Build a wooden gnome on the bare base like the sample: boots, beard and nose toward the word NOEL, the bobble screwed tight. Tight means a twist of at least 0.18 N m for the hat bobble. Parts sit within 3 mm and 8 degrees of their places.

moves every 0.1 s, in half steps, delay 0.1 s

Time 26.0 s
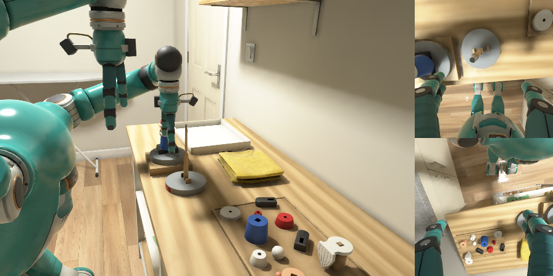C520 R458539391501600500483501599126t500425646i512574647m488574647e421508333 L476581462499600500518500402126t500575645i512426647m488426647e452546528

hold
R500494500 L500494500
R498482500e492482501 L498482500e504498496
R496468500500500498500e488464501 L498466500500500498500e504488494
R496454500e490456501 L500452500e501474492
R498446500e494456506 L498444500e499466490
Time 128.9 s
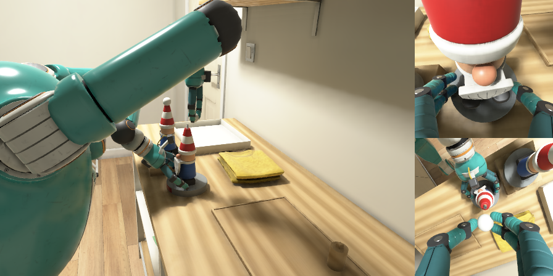C520 R494563465501600499509501600019t500482645i512518646m488518646e504500391 L484614465570569519519507402092t500555645i512446647m488446646e432550524

R502500500
L500516502t500504500
hold
R504502502 Lt500504500
hold
R504500500
hold
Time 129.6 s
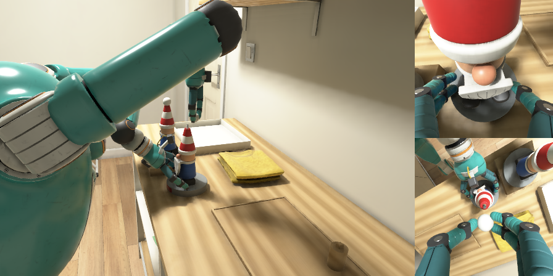C520 R494563465501600500509500600019t500482645i512518646m488518646e505501391 L484614465570569519519507402091t500555646i512446647m488446647e432550524

R502500500 Lt500505500
R498502502
R486502501
R476504500500500498500
R478506501
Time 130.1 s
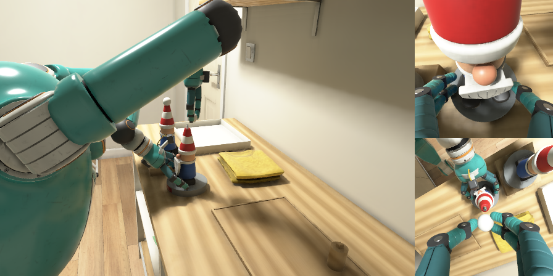C520 R492563465501600500510500600019t500482645i512518646m488518646e504500391 L484614465570569519519507402092t500555646i512446647m488446647e431550524

R486510503
R494512502
R500514500
R504512500
R504512500
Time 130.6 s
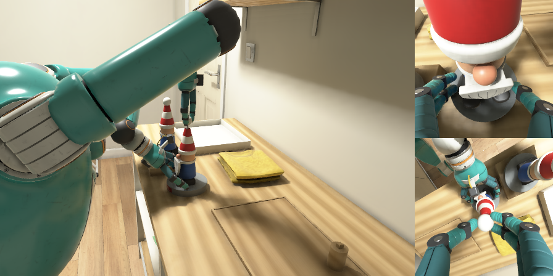C520 R489566465502600500509500600019t500482645i512518646m488518646e504501392 L484614465570569519519507402092t500555646i512446647m488446647e432550524

R504514500 Lt500505499m500499500
R504514500
hold
Rt500505498i500495499m500496499
Ri500496500
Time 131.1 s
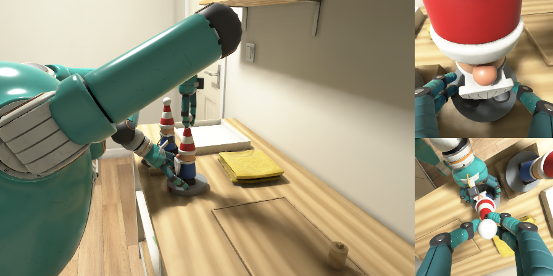C520 R489568465502600500509500600009t500488643i512514645m488513645e505502392 L484614465569569519519507402092t500555645i512446647m488446647e432550524

Rt500496503i500504502m500503502 Lt500504500
R502496502t500498502i500502501m500501501
R502484500t500497502i500502501m500501501
R504476496t500502499i500497499m500497499
R519480481500506500500t500504498i500495499m500496499
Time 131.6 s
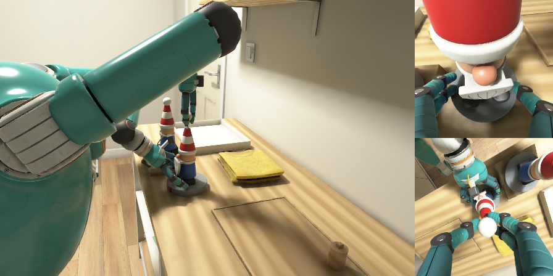C520 R489565465502600500509500600010t500487645i512514646m488514646e504501392 L484614465570569519519507402092t500555645i512446647m488446646e432550524

R536492464500512502500t500503499i500496499m500497499e513490461
R554504445500518502500t500501500i500499500m500499500e522494437
R565514430500522502500t500498501i500501501m500501501e529504428 Lm500498501
R571526423500524502500i500502501e529510420
R571536423500526502500t500497501m500502501
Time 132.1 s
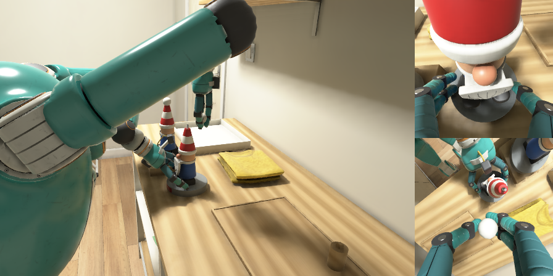C520 R501565451501600500524500597006t500489644i512511645m488512646e509500379 L484614465570569519519507402092t500555645i512446647m488446647e432550524

R565548426500528500500 Lm500498500
R557560430498528500500t500498501i500501501 Lt500504500
R550570435498528500500
R546578439500528500500i500501500m500501500e514530447
R542582441500528500500t500499500e511528453
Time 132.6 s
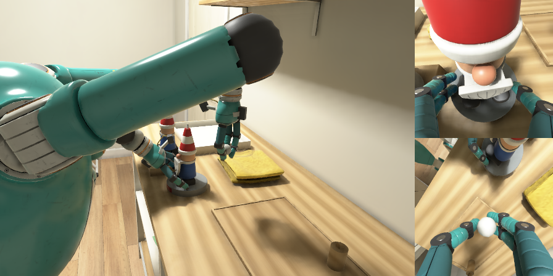C520 R517581432500600500549500587010t500486645i512513647m488513646e515507360 L484614465570569519519507402092t500555645i512446647m488446647e432550524

R540584443498526500500e509528460
R540582445500526500500
R536578448500524500500
R526564464500518500500
R515552479500510500500
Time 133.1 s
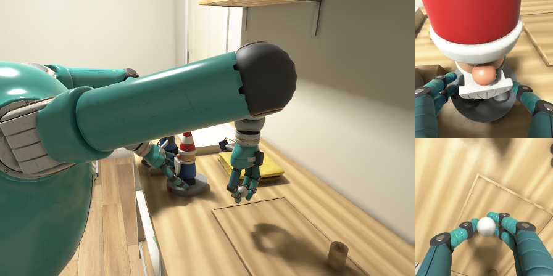C520 R527603416500600500568500574012t500485645i512514646m488514646e518515348 L484614465570569519519507402092t500555646i512446647m488446647e432550524

R509538489500506500500 Lm500498500
R507534492
R506532496500502500500
R504532498
R502530500
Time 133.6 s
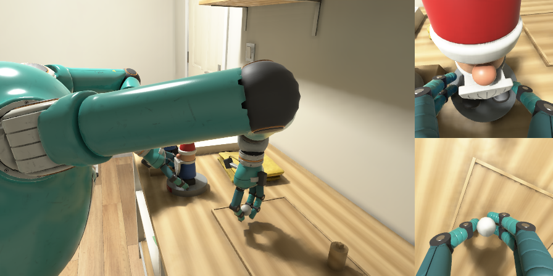C520 R529613414500600500571500570012t500485645i512514646m488514646e519521347 L484614465570569519519507402092t500555646i512446647m488446647e432550524

R500528500i500501500 Lt500503500
Rt500495501i500506501m500505501
R502506500t500487501i500513501m500513501
Rt500483500i500517500m500516500e500496506
Rt500486500m500517500
